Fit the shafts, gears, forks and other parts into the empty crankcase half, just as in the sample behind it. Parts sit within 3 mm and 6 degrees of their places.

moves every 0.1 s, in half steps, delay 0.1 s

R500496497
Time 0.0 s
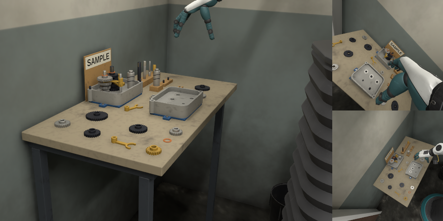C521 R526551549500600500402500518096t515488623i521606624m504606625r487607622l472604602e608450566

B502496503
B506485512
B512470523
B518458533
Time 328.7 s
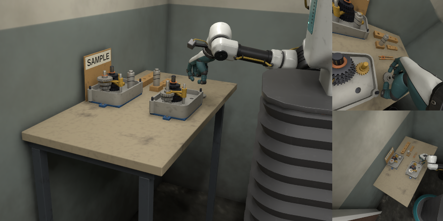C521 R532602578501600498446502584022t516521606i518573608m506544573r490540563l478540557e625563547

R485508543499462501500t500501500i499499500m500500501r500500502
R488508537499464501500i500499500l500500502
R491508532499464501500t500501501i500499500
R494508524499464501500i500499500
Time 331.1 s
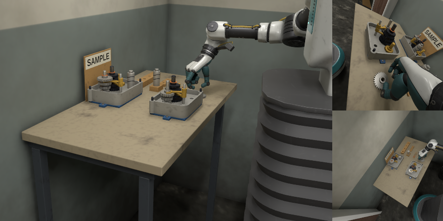C521 R536611588506599492418501443019t517523606i517570608m506544574r490540566l479539560e614547561

R503498497500492500500
hold
hold
hold
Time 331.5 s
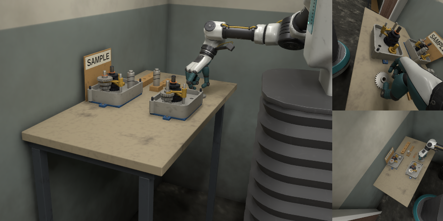C521 R536611588507599492421500438019t517523606i517570608m506544574r490540566l479539560e612548561

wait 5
R503496497
hold
hold
R501496499
hold
hold
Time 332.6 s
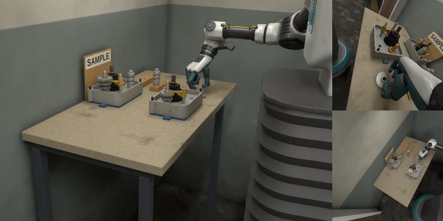C521 R537611588507599492421501438019t517523606i517570608m506544574r490540566l479539560e613548561

R500496497
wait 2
R502514496
R502528496
R502530496499500501500
R500518497
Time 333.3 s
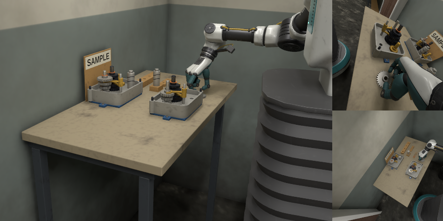C521 R537616587507599492421500438019t517523606i517570608m506544574r490540566l479539560e611551559

hold
hold
R501498499
hold
hold
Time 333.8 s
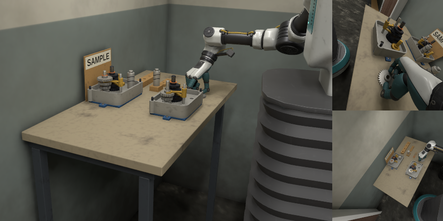C521 R537617588506599492421500438018t517524606i517570608m506544574r490540566l479539560e610552559

Rt501504500i501495500
hold
R500500497i500495500
Rt500503500i500495500
Ri500495500
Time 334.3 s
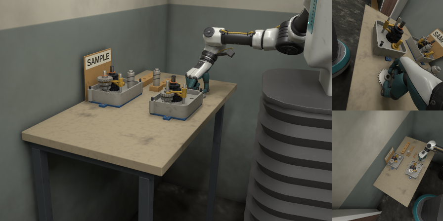C521 R537618588506599492421500438012t518527606i518565608m506544574r490540566l479539560e610552559

Rt500498500i501495500
Rt500501499i501497498l500500499
Rt501509496i502492495m500500497r500501498l500500498
Rt502517493i503487492r500500497l501500497
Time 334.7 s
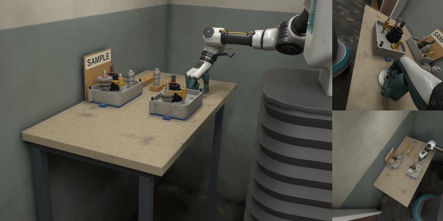C521 R537618587506599492421500438010t517527606i518561607m506544574r490540566l479539560e610552559

Rt502517493i503485492m500500497r500500497
Rt501518492i502482490m500500497r500500497l501501497
R500496497m500500497r500500497
R500494497t501518491i497482489m500500497r500500497l500500498
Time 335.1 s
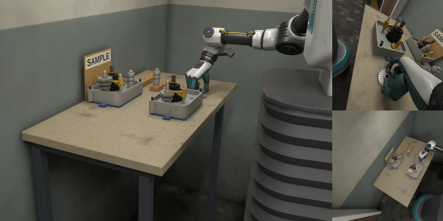C521 R537618588506599492421500438007t518530606i525562608m506544571r490540563l479539557e610552559

R501486499i501481489m500500497r500500497l500500498
R500470497t502513493i502484491m500500497l500500498
R500458497t501509496i501488494m500500497r500501497l500501498
R500466497t501507496i501490495m500500497l500501498
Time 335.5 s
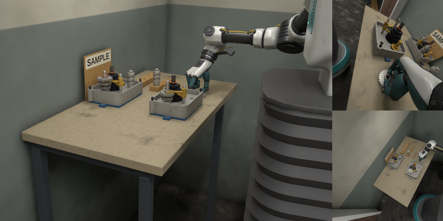C521 R537614588506599492421500438007t518531607i520562609m506544566r490540559l479540553e612549561

Rt500508496i500489494m500500497
Rt501510495i503488493m500501498r499501499l500501499
Rt501512494i503486492l500501499
Rt501514492i503484490
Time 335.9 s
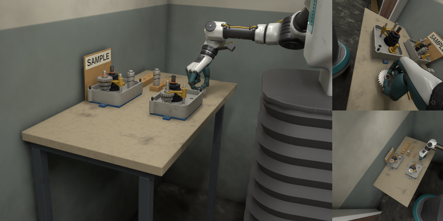C521 R537612588506599492421500438008t519531607i519562609m506544563r490541557l479541552e613548561

R498480494t501517491i503482489r500501499
R492454488501504501500t501518490i502481487
R482432473501508504500t501519490i501479487r500501499
R466424453501514507500
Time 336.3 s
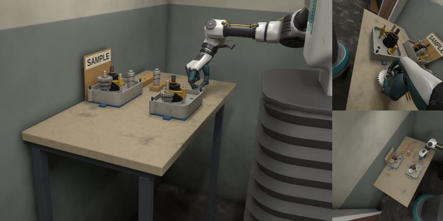C521 R535606586505600492420500440008t519530607i518562609m506545563r490542556l478541551e616542564

R452426436501520510500
R444434427499522511500
R441442424499522511500
R440446423501524513500
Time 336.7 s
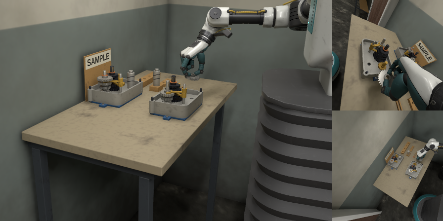C521 R525592573497600492413494451008t519530607i518562609m506545563r490543556l478541551e621531567

R438448421501524513500
R438450421501524513500
R437456422499524514500
R439466425501524513500
